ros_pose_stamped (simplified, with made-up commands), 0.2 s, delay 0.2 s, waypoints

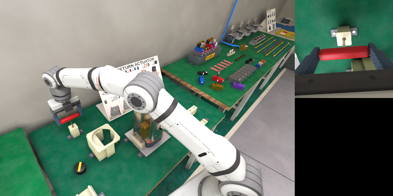R 657 381 868, 0 0 -100, 18 -98 0, 89. Base. Camera 59 390 1451, 61 -46 -65, -54 -84 8
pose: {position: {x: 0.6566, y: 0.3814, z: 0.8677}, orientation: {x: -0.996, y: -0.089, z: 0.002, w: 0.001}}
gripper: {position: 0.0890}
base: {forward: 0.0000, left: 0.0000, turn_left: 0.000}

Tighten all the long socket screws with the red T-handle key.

pose: {position: {x: 0.6563, y: 0.3811, z: 0.8688}, orientation: {x: -0.996, y: -0.086, z: -0.001, w: 0.001}}
gripper: {position: 0.0794}
